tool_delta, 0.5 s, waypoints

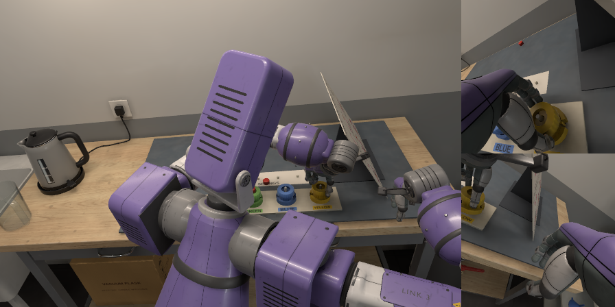R 363 731 657, 1 100 1, 27 -1 96, 32, tips 15 24 125, 24 70 125, 6 70 126, -10 40 66. L 194 786 834, 0 100 0, 45 0 -89, 57, tips 15 -11 125, 24 -83 126, 7 -83 125, -10 -40 66. Base. Camera 855, -7 59 80, 99 12 0

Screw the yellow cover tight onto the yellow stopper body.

R500500500500500500501t500500500i500500500m500500500r500500500 L501500501500500560478t500492499i499506500m500506500r500500500 B500500500
